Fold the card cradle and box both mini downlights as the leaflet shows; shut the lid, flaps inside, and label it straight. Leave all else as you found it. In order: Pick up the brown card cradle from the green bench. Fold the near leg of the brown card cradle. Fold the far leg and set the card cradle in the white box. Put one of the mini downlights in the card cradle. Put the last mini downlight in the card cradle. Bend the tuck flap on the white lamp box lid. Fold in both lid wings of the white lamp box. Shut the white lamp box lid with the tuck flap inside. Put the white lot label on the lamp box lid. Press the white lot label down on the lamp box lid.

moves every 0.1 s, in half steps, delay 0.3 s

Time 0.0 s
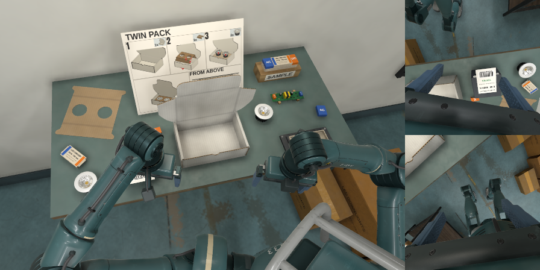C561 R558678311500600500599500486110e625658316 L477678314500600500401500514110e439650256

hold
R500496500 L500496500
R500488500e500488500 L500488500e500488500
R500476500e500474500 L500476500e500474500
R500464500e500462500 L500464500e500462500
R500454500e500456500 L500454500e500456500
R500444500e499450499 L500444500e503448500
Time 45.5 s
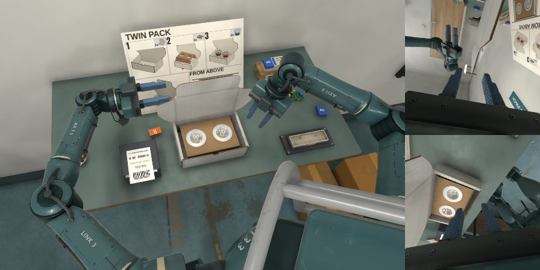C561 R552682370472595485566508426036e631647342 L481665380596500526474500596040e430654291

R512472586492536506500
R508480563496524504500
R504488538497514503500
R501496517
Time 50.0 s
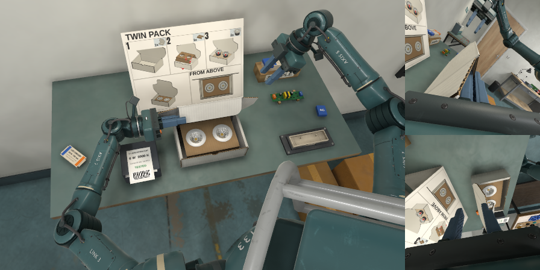C561 R557671398456589489525500403036e623643345 L494686370597500524521448417011e433679282

L500472500424500483500
L499472504424500483500
L498470509424500483500
L498472509430500483509
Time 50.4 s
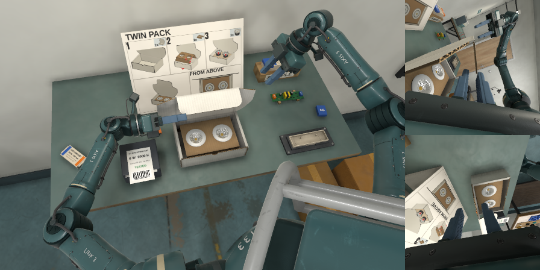C561 R557671398456589489525500403036e623643345 L495681369597500524511410457016e429673282

L498480506454500489500
hold
hold
hold
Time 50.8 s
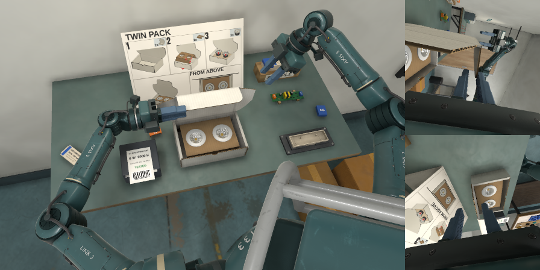C561 R557671398456589489525500403036e623643345 L494675371597500525498400507025e428668284

hold
hold
L464500492501502501500
L430496486507504504511
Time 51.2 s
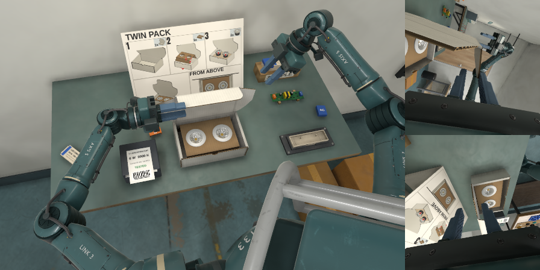C561 R557671398456589489525500403036e623643345 L494675371597500525497401510025e428668284

L417476488535510512500
L432458496565520520500
L443448501581526526500e515462540
L452450503584528532500e518452546
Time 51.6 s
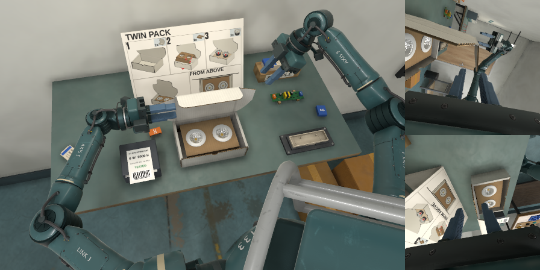C561 R557671398456589489525500403036e623643345 L483673368598501522501400500036e426666282

L461464505580530539500e523446547
L471484509571532550500
L481502512563530561500
L487514515557530569500
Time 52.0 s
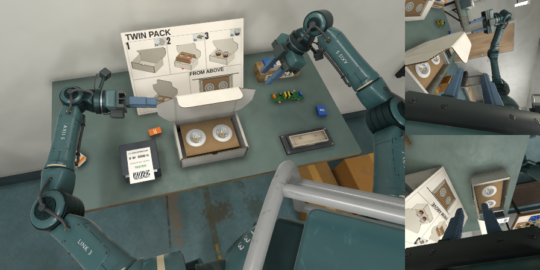C561 R557671398456589489525500403036e623643345 L472663369598518507518420443036e430657291

L488524516550528574500
L488528519548526575500
R501502493507500501500 L488526519545522570500
R499502486513502503500 L490522518538518560500
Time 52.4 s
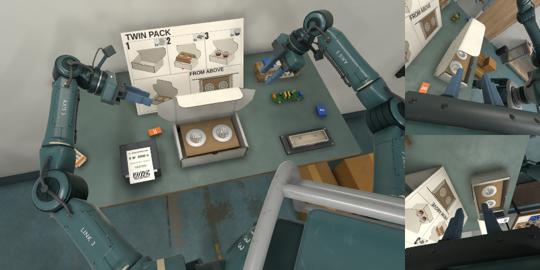C561 R557671398456589489525500403036e623643345 L469665372579561503531464412036e433645297

R501500487 L494514513525512544500
L496508507516508527500
L496504504508504512500
R499500499
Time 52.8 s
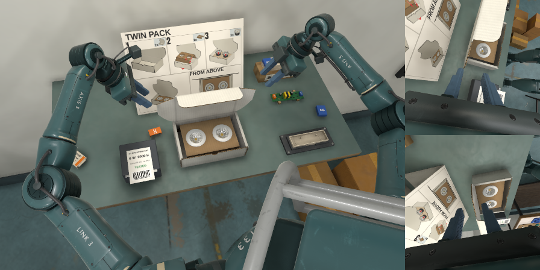C561 R557671396455589494523506403036e628644343 L467670375547587514526501404036e432639295

hold
hold
hold
hold
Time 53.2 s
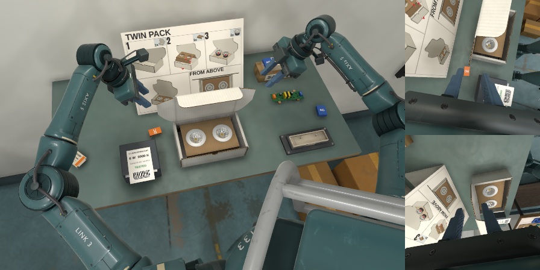C561 R557671396455589494524506403036e628644343 L466670375543589516524506403036e432638295

R481538497499504499494 L519538512497502500494
R466574494496506499484 L535570523496502499484
R464578495496506499500 L538576523496502499500
R476552497 L526554515
R481538494 L522540506
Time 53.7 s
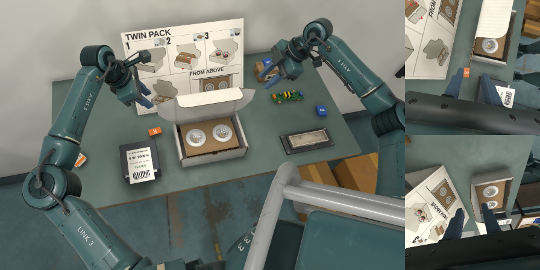C561 R554679395455589494521504402026e626647343 L470677378543589514523504403026e434641297

R483534495500500500480 L516534503500500500480
R487522499 L511522502
hold
L500500500
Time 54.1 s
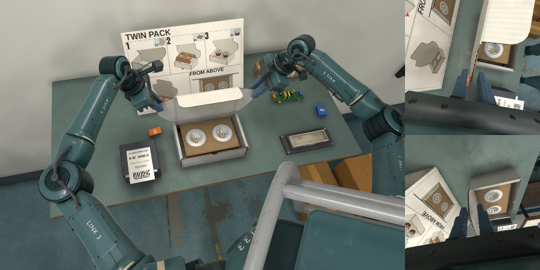C561 R549688394455589494520503402011e625652344 L475687380543589513523503403011e437646300

R500500497501504501500 L501500499500494500500
R500502484504530504500e543498485 L505500486503466500500
R502504470507560507500 L511502472507438498500e441490437
R498504460509574508500 L516502464508424497500
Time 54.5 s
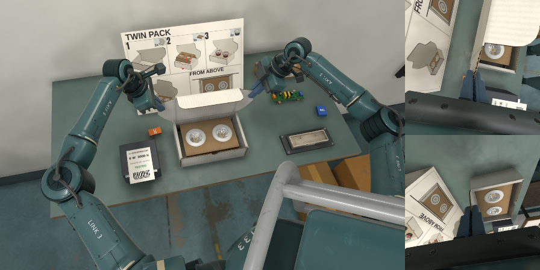C561 R548689394455589494518503402002e625652344 L475688380543589515524504403002e436646300

R495506461506576511500 L521504465507422495500
R489506464505576510500 L525504472508422494500
R485506465506574511500e511500494 L528506474508424494500e492506488
R481508467505572512500e490510505 L531504480507422493500e506528505
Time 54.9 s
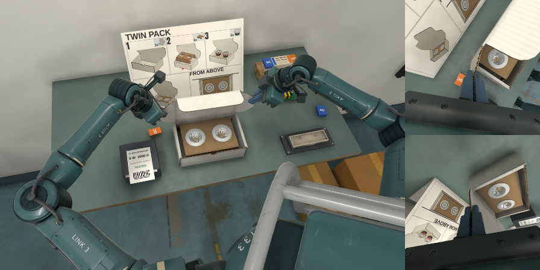C561 R549690388455587522470508405002e638652338 L478689374531586540568509427002e425644287

R477508469505574512500 L533504484509420490500
R471508472505576512500 L535506488511420488500
R469508475505578515500 L538504493512420487500
R470508479507570517500 L540502498513434482540
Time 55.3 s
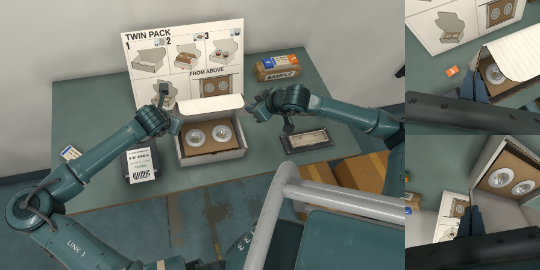C561 R546691381468582548423507436002e637654338 L484690369507582557597508477002e425647287

R481508486506540511500 L538500496515482471540
R492508491507512504500 L532498494516528461540
R498508490509500502500 L526496489513546461540e447518427
R499508492509498502500 L530496487509552463540e455504433
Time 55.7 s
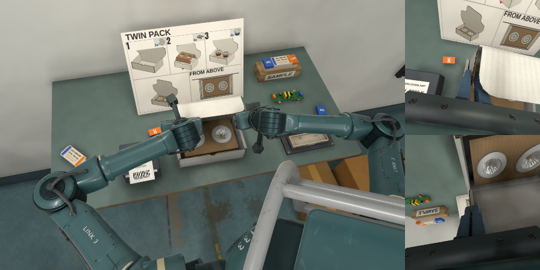C561 R541692377485577562403500477002e625658343 L491691368490577563598497520013e432650295

R501508493509498502500 L530498484504554466540e467502444
R500508494507500501500 L524498482500554470540e476500458
R500508494507500501500 L520494480497550476540
R501510493509498502500 L516492482495546482537
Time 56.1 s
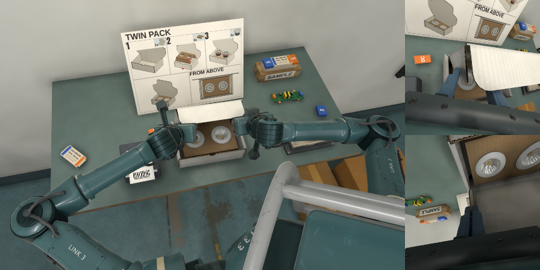C561 R541693375485572567402499479002e624660342 L496690365530569566595471487052e423654283

R501510493509498502500 L513490479488544484500
R500510494507498501500 L513490482479532484500
R498510493507498501500 L516488491466508484500
R498510493507498501500 L519488503454484483500
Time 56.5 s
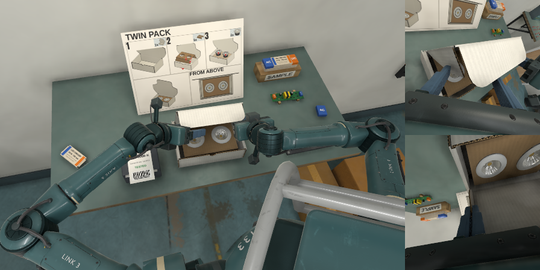C561 R542694374484567573402499479002e625662342 L500689361563563545577454456093e420654277

R498510493507498501500e503500500 L511488518438468477500
R500510494506498502500e504500498 L503492527429458472495
R500510494506498502500e504508496 L496502531426448477500
R500510494506498502500 L495508530429450490491
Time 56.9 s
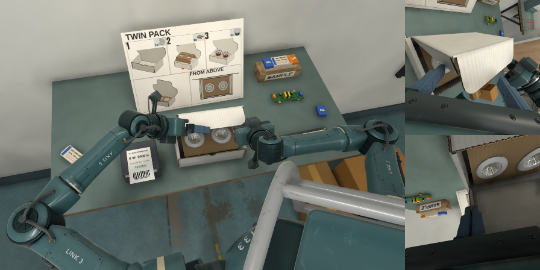C561 R542696373483561577402500479002e625663341 L502686361571564529570432480103e423654282

R500508494 L497514521438480504500
R498506496500498500515 L502514510452510506500
R499504499497498500511 L503510503473514503500
hold
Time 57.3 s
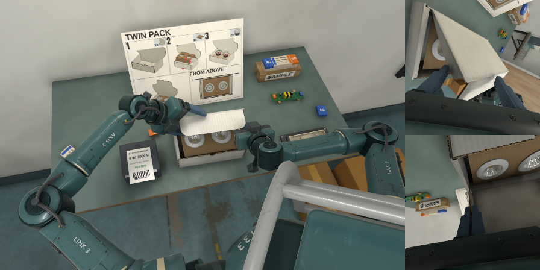C561 R542697372483557580402499480002e626665341 L501687367570569516561430536090e429651291

R499500501
L500504497500502503500
hold
hold
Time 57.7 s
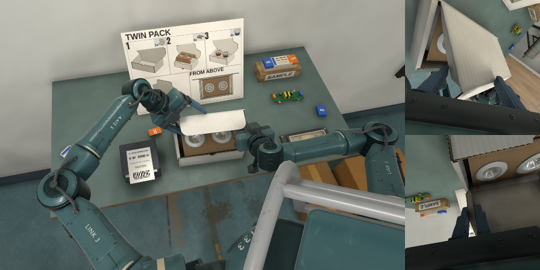C561 R542697372482558580402499479013e626665340 L501688368570571504564434541090e434650297

hold
R490502494499480489519 L500506497501502501500
R479504484496458478532 L502508494504502501500
R480510477495440469500 L502512491509504502500
R487516472492430466500 L503516487510508501500
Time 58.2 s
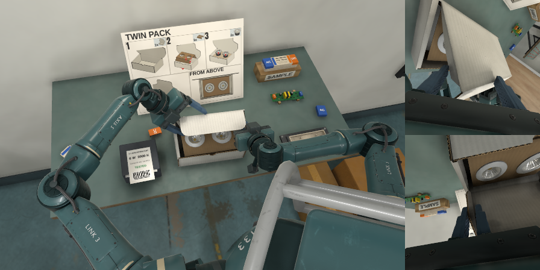C561 R542697372482558579403500478013e626664341 L501688367570571504564435540090e434650297

R497522470491422465500e552450487 L506520484510512501500
R504526471492420466512e547444486 L506524481510516501500
R512530471491418468500e542450483 L506526481510518501500
R517530472491418468514 L506528481510520501500
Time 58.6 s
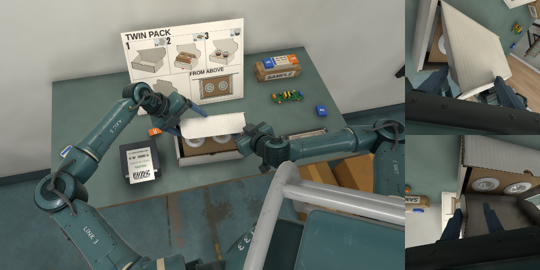C561 R538700367464568564424518438046e634656339 L502690365570571505566433534090e432652295

R520528475491424474500 L505528483510520501500
R520524480493428478509 L505528483509520502500
R518518486495442482500 L503524487507516501500
R514514491496456486500 L504518490506512502500
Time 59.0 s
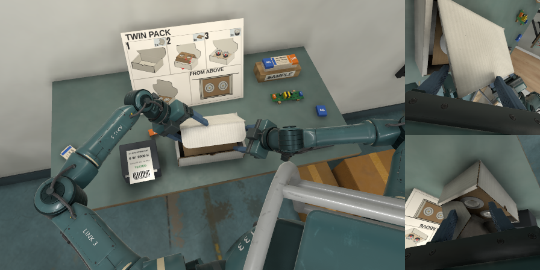C561 R541706360452581534478526406069e641647336 L503695361570571501570431521090e432655294

R509510492497472492500 L502512494504508501500
R504506496497484495500
R501504496498492496500 L500502500
hold
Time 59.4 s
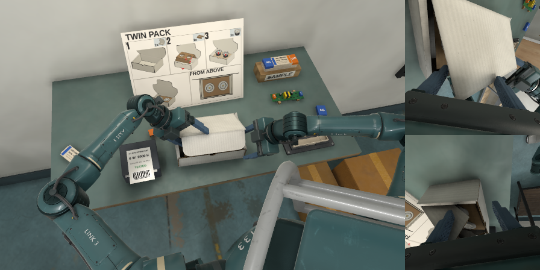C561 R544710358453587513517523404075e642644336 L503699359569572498572432510090e432656294

hold
R499502499500498500500
L500500500500500500510
R504480504483504495500 L496500499499498507500
